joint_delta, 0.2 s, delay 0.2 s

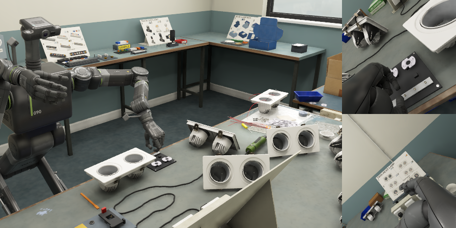R joints 76 28 -14 121 40 -94 109, 530 -152 1241, 56 80 -21, 81 -58 -4, 96, tips 15 -12 123, 21 106 124, 4 106 125, -13 107 122, -28 104 102. L joints 65 77 -74 123 47 -56 53, 452 319 794, 0 0 -100, -100 6 0, 5, tips 17 -32 106, 18 -62 108, 7 -43 74, -10 -40 66, -22 -39 59. Torso joints 210. Base. Camera 1499 -721 1572, -62 69 -37, 74 67 1

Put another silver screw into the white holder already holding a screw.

R500500500500500500500500 L473489489485463524517501t500500500i499500500m500500500r500500500l500500500 B500500500
